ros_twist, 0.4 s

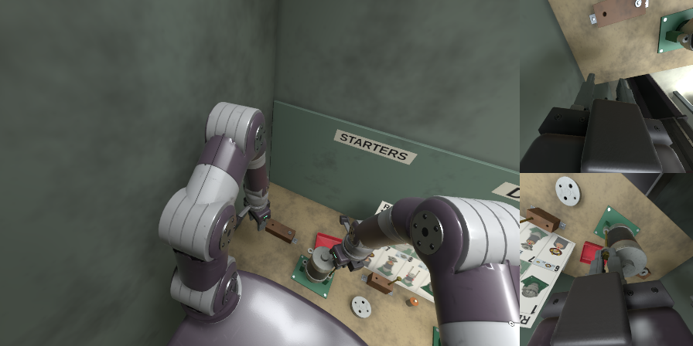R 336 -78 225, 2 0 -100, -66 75 -1, 12. L 337 231 222, -1 0 -100, -43 -90 0, 42. Base. Camera 12 39 935, 57 32 -76, 48 -88 0

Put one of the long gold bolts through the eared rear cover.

right_twist: {linear: {x: -0.004, y: -0.002, z: -0.004}, angular: {x: -0.01, y: -0.01, z: 1.03}}
right_gripper: {position: 0.022}
left_twist: {linear: {x: -0.001, y: 0.000, z: 0.000}, angular: {x: 0.00, y: 0.00, z: 0.00}}
left_gripper: {position: 0.042}
cmd_vel: {linear: {x: 0.000, y: 0.000}, angular: {z: 0.000}}
